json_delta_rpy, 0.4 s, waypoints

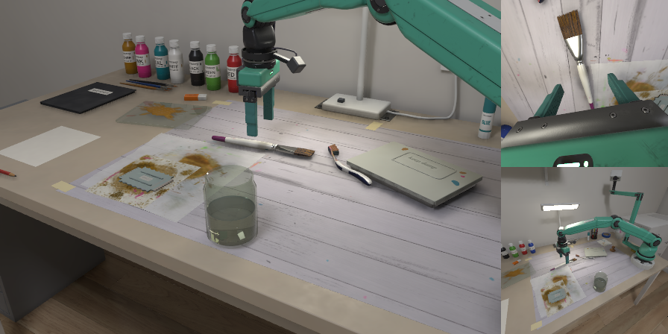R 598 -258 64, 1 0 -100, -19 98 -1, 83. Camera 81 557 448, 50 -74 -45, -84 -54 -3

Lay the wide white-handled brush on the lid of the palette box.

{"arm": {"position": {"x": -2.1, "y": -4.0, "z": -7.2}, "rotation": {"roll": 0.3, "pitch": 0.1, "yaw": 0.2}}}
